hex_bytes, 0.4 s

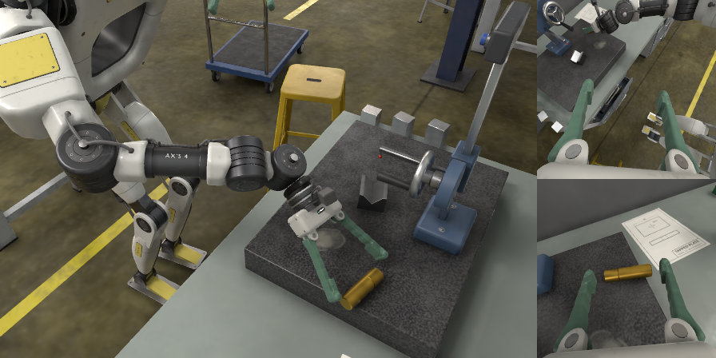R 167 731 524, 57 55 -61, -73 0 -68, 124. L -65 437 1068, 1 73 -68, -99 11 11, 124. Camera 1694, 0 68 73, 100 0 0

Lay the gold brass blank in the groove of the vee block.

7977FA8A68008008005298007FF800800800800000
